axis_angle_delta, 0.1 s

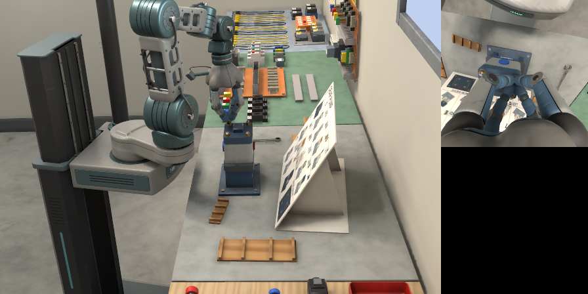R 303 147 1004, 7 -5 -100, 40 92 -2, 7, tips 0 -13 158, 12 0 158, 0 13 157, -13 0 157. Base. Camera 767 -1436 1713, -27 86 -44, 96 27 -5

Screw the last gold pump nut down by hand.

position: 0.0 0.0 0.0; rotation: -0.08 0.06 0.99 29.6; gripper: 0.6; thumb: 0.0 0.0 -0.1; index: -0.1 0.0 -0.1; middle: 0.0 -0.1 -0.1; ring: 0.1 0.0 -0.1
base: 0.0 0.0 0.0
